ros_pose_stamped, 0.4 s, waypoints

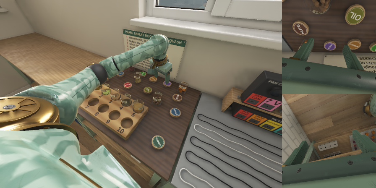R 29 -605 729, 0 -1 -100, -1 100 -1, 110. L 609 278 945, 28 -5 -96, 16 99 0, 72. Base. Head 40 45. Camera 155 52 1312, 54 45 -71, 64 -77 0
right_pose: {position: {x: 0.0288, y: -0.6051, z: 0.7285}, orientation: {x: -0.005, y: 1.000, z: -0.005, w: 0.001}}
right_gripper: {position: 0.1100}
left_pose: {position: {x: 0.6089, y: 0.2781, z: 0.9452}, orientation: {x: 0.079, y: 0.986, z: -0.013, w: 0.144}}
left_gripper: {position: 0.0720}
base: {forward: 0.0000, left: 0.0000, turn_left: 0.000}
head: {pan: 0.699, tilt: 0.787}

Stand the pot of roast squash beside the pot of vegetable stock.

right_pose: {position: {x: 0.0287, y: -0.6051, z: 0.7284}, orientation: {x: -0.005, y: 1.000, z: -0.005, w: 0.002}}
left_pose: {position: {x: 0.7279, y: 0.1716, z: 0.9237}, orientation: {x: 0.064, y: 0.979, z: -0.012, w: 0.194}}
base: {forward: 0.0001, left: -0.0002, turn_left: 0.000}
